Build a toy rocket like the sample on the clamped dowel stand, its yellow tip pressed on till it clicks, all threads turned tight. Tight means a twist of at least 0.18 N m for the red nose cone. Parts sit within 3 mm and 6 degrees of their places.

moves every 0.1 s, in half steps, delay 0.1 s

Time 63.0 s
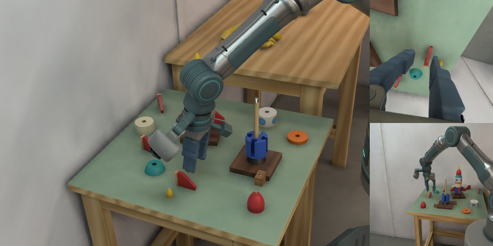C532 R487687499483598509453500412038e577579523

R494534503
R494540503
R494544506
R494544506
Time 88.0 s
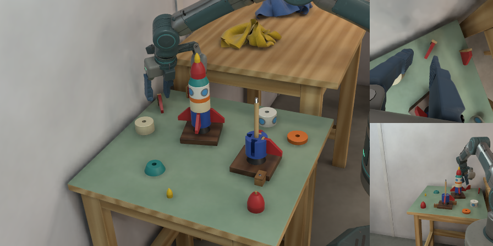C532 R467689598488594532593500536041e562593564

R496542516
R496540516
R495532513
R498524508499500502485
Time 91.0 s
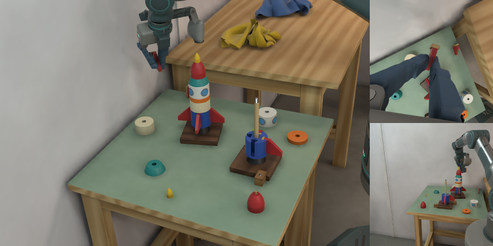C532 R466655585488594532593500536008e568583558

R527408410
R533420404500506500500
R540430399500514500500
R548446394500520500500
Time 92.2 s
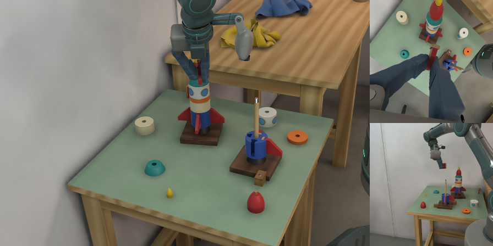C532 R500640523503594535600500491008e587566531

R578590447498534499500
R575596456498530499500
R573600464498526499500
R566598474498522499500
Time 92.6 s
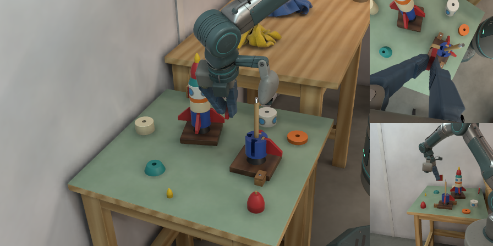C532 R515659513511594533595500468008e590564526

R556588485498518499500
R536562492497512501500
R520536497
R509512500500502500500
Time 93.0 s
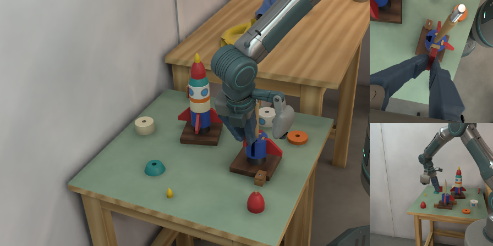C532 R525676509515594531590500457008e590566523

R504502500
hold
hold
R505502507496500498500
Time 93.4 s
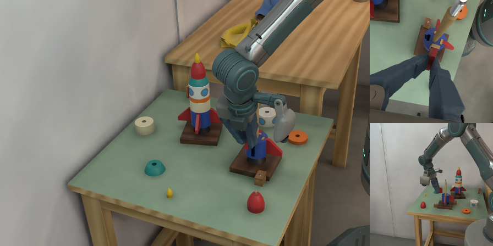C532 R525677509515594531590500457008e589566523

R508506511496500495500
R507506508496502495500
R505504503
R504504502500500500500
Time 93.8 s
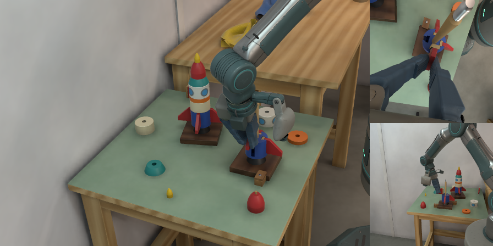C532 R526679510518594529590496456008e589566524

R504504502
R502504501
R502504501
hold
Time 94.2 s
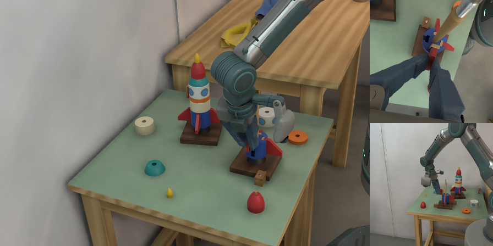C532 R526680511518594529590496457008e588567524

hold
hold
R502512501
R502526501
R502536501
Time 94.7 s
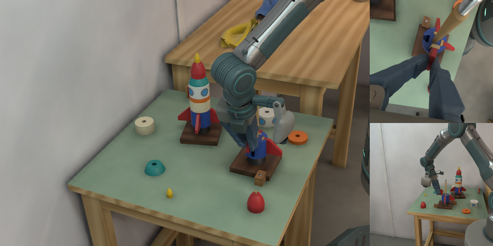C532 R526681511518594529590496457008e587568524

R502534501
R504528502
R504520502
R502510501
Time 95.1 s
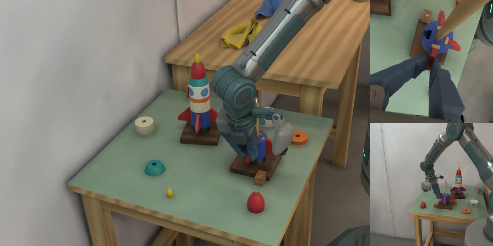C532 R526689511518594529590496456008e584571522

R502502501500502500521
hold
hold
hold
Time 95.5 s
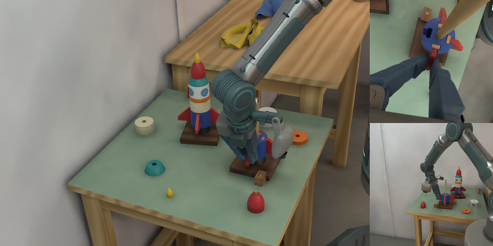C532 R526691511518594529590496456012e584571522

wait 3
R502498501
hold
hold
R508496498
R514492494
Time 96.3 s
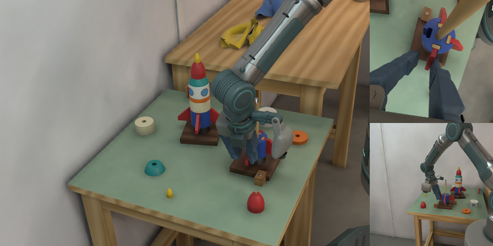C532 R526691511518594529590496456029e584572522

R508476489
R499456486
R491430484
R490408485499500502500
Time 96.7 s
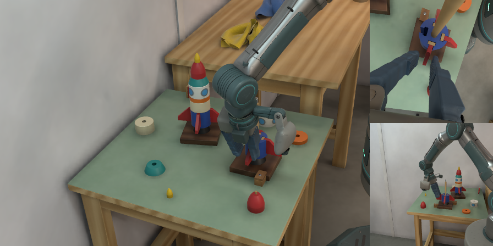C532 R527685508518594529590496456029e586570522

R491388495498502504500
R495378509496504503500
R499382531496504503500
R505394550496504503500
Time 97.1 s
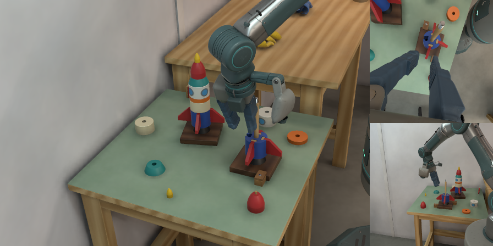C532 R525662508517595527589497454029e593563525

R508410574496504503500
R508426591498506504503
R507448610497506505500
R504468620497506505516
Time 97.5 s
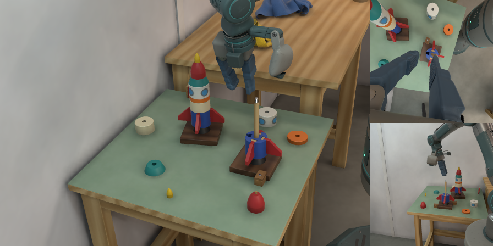C532 R526645524515596524587499451032e602555535

R496488627495506504500
R489506626497506505514
R483522625497508505500
R478532622496506507512
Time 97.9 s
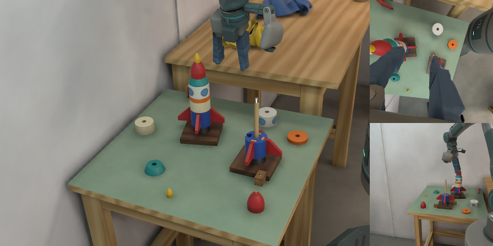C532 R524644550512597519585500448059e606551545

R471544618496506507500
R467552616498506508500
R461560611499506506500
R458564604499504506500
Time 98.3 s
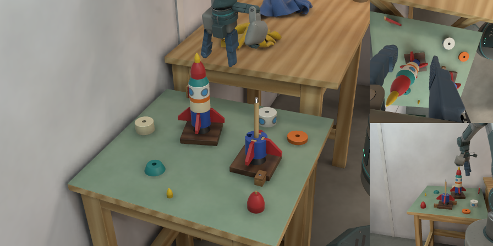C532 R517653574509598515582501443070e601554555

R452570599499504506500
R449574595499504506500
R447580590
R446582584
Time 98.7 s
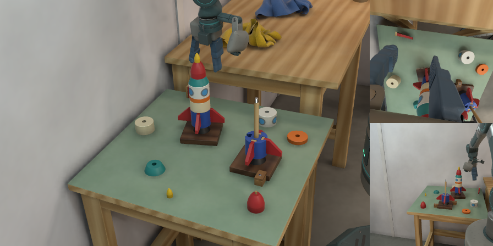C532 R507668595507599513581502441070e589563565

R445582573501500503500
R449576561
R465554540
R482532520
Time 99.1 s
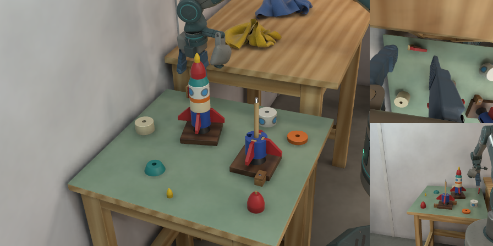C532 R496684610507599513580502441070e576578574

R494512506
hold
hold
hold
R501498498
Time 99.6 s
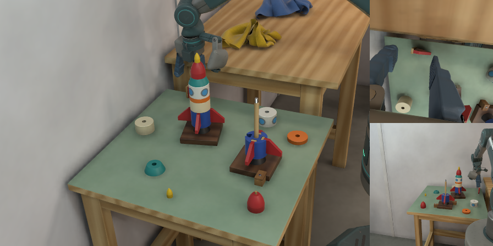C532 R494687611506599513580503441070e573582576

hold
R502498496
hold
hold
hold
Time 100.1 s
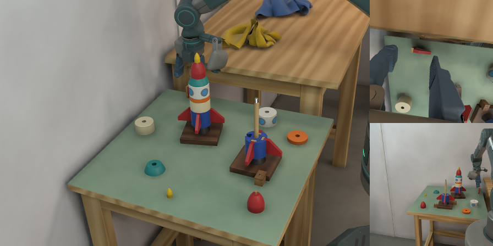C532 R494687611506599513580503441070e573582576

R504508502500496500500
R507520504500494500500
R509534505
R507542504
R506546506
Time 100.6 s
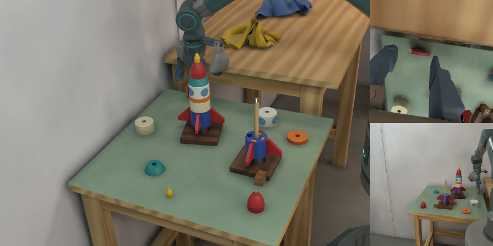C532 R495691611506599514582503443070e572583577

R506546506
R504536505
R503524504499500502490
R501514503
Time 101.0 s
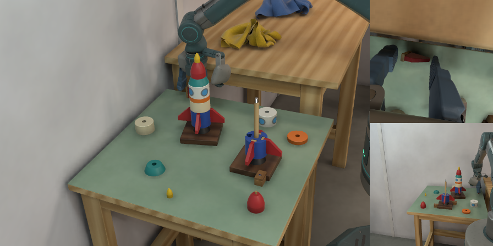C532 R496701613506599514582503443070e570587578

R499506502
R497500501
hold
R502498501
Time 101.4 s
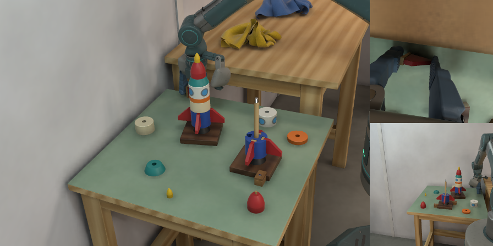C532 R495703613505599513582503443060e569588579

R502498501500500500490
hold
R502498501500500500495
hold
